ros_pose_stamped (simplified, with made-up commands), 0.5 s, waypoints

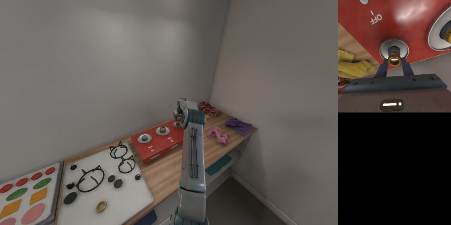R 690 -401 123, 32 -9 -94, 28 96 0, 37. Base. Camera 2 104 711, 74 -44 -51, -51 -86 0
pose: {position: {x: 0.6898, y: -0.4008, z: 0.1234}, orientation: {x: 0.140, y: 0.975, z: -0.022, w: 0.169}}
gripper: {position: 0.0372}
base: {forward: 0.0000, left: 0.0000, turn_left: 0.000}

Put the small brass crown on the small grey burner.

pose: {position: {x: 0.6895, y: -0.3999, z: 0.1119}, orientation: {x: 0.144, y: 0.974, z: -0.025, w: 0.174}}
gripper: {position: 0.0217}
